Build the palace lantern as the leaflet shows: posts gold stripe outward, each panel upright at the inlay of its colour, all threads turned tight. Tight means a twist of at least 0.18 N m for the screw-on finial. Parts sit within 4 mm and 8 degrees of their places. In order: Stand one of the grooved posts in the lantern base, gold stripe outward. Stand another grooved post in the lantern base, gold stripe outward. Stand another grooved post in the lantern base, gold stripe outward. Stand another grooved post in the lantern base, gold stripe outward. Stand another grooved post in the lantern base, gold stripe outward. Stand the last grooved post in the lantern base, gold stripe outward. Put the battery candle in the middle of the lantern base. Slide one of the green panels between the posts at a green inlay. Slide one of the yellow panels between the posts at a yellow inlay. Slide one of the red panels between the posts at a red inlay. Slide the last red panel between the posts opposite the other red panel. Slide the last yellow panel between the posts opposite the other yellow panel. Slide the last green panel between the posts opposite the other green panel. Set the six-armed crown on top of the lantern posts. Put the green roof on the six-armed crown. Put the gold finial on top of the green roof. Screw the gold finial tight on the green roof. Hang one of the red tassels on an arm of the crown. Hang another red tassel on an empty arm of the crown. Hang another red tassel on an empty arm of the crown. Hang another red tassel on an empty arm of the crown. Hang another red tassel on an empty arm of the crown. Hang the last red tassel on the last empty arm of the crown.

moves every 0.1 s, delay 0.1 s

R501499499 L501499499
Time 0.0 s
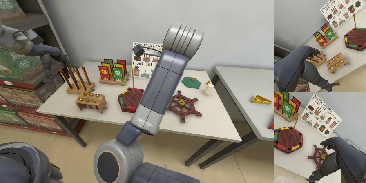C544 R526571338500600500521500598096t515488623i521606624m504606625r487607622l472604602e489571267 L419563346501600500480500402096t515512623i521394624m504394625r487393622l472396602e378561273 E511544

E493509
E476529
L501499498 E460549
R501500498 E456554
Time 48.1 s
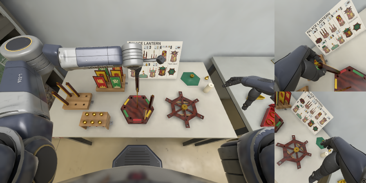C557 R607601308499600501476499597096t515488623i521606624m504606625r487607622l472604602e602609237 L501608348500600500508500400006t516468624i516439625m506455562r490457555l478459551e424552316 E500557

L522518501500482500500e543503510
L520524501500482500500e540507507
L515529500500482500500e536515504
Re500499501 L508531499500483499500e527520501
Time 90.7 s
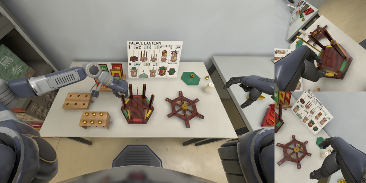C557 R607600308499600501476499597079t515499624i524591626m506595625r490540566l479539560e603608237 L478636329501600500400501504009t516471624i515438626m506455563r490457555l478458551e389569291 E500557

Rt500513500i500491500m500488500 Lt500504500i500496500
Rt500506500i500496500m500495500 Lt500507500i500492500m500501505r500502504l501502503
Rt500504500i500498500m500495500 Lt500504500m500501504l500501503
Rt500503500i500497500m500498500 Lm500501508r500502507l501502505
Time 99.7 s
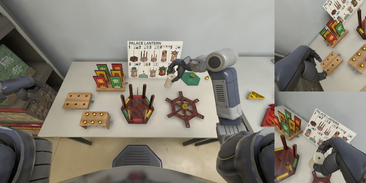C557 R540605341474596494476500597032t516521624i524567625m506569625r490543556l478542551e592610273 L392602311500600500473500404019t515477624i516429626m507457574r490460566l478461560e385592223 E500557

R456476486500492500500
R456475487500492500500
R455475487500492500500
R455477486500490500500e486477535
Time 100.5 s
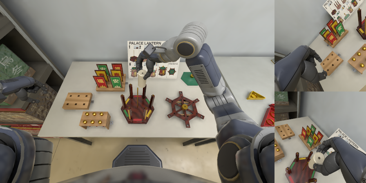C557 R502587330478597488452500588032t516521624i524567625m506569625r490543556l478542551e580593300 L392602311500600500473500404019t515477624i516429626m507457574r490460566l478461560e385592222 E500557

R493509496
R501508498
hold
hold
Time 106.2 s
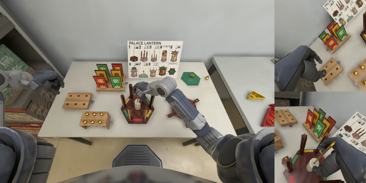C557 R500634330477596488452500588052t515513624i524580625m507580625r490541565l479539559e578620267 L410608328500600499479499402011t515472625i515435625m507457574r490460566l479461560e387600241 E500557

R521468501 L538513534501496500500
R534474503501501498500r500500501e517490504 L538513534501496500500
R544481505502503496500e519492496 L538513534501496500500
R550486505502504496500e518494490 L538513534501496500500
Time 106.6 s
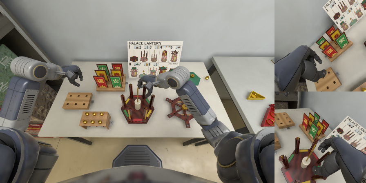C557 R514622331479597490454500589052t515513624i524580625m507580625r490540566l479539559e584616269 L426615343500600499485500401011t515472625i515435625m507457574r490460566l479461560e389601258 E500557

R551488505501504497500e517495488 L538514535501496500500
R551489505501504497500e517495488 L537514535501496500500
R551489505501503496500 L536514535501496500500
R550489503501503497500 L536514534500496500500
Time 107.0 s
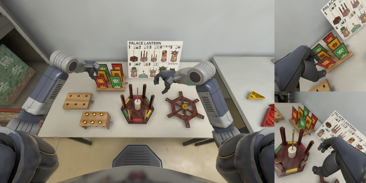C557 R536617333484598493460500591052t515513624i524580625m507580625r490541566l479539559e591614263 L443621359500600500491500400011t515472625i515435625m507457574r490460566l479461560e395600276 E500557

R550489500502503497500 L536515534500495500500e522493539
R550489496502503496500 L533518532501495500500e523494533
R550489492501503496500 L528521527501496500500
R549489487501503497500 L519521518501498500500
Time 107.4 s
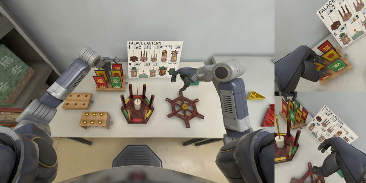C557 R559612332488599496464500593052t515513624i524580625m507580625r490541566l479539559e597612256 L458630373500600499498499400011t515472625i515435625m507457574r490460566l479461560e406598290 E500557

R547489483501503497500e512494480 L508518507
R545488480501503496500 L500512500
R544488477501503496500
R544489475500503497500 L498501499
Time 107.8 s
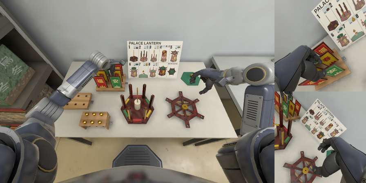C557 R579608324493600498469499595052t515513624i524580625m507580625r490541566l479539559e600611246 L460635375500600500498500400011t515472625i515435625m507457574r490460566l479461560e408600291 E500557

R544490475500504497500
R544490476501504496500
R543490476501504496500e507492481
R536491479501503497500e507491483
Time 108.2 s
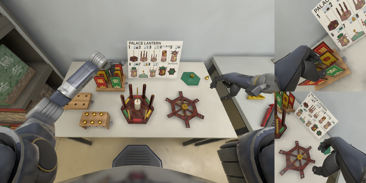C557 R599603313498600500474500597052t515513624i524580625m507580625r490541566l479539559e602609237 L460635375500600500498500400011t515472625i515435625m507457574r490460566l479461560e408600290 E500557

R526493484
R516496490
R506498496
hold
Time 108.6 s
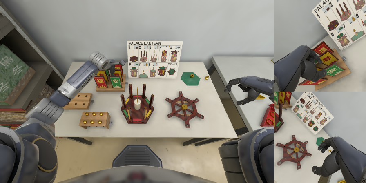C557 R607602309499600501475499597052t515513624i524580625m507580625r490541566l479539559e603607234 L460636375500600500498500400011t515472625i515435625m507457574r490460566l479461560e408600291 E500557

hold
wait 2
R499499499
R498499499 L498499499
hold
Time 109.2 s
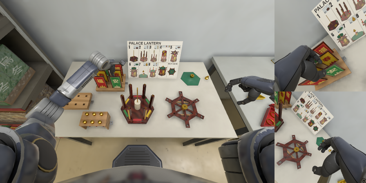C557 R607601309500600500475499597052t515513624i524580625m507580625r490541566l479539559e604607234 L460636375500600500498500400011t515472625i515435625m507457574r490460566l479461560e408600291 E500557

hold
hold
L500507498
L500515498
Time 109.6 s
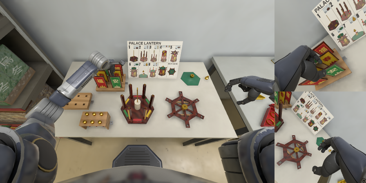C557 R607601309500600500475499597052t515513624i524580625m507580625r490541566l479539559e604607234 L460636375500600500498500400011t515472625i515435625m507457574r490460566l479461560e408601290 E500557

L500518499
L500517499
L500513498
L499509498
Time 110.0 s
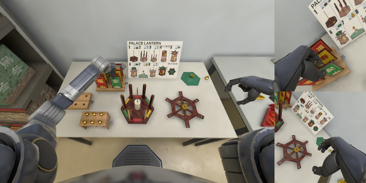C557 R607601309500600500475499597052t515513624i524580625m507580625r490541566l479539559e604607234 L460644375500600500498500400011t515472625i515435625m507457574r490460566l479461560e409604288 E500557

L499504499
hold
hold
hold
Lt500494500i501504500
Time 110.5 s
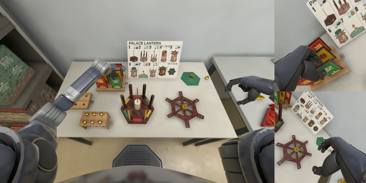C557 R607601309500600500475499597052t515513624i524580625m507580625r490541566l479539559e604607234 L460645375500600500498500400011t515472625i515435625m507457574r490460566l479461560e410604288 E500557

Li501505500
Lt500494500
Lt500495500i500505500
Lt500495500i500505500
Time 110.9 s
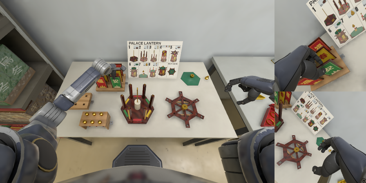C557 R607601309500600500475499597052t515513624i524580625m507580625r490541566l479539559e604607234 L460645375500600500498500400001t515464625i516441626m507457574r490460566l479461560e410604288 E500557

Lt499495500i500505500
Lt500495500i501505500
Lt500495500i501505500
Lt500497499i500502499
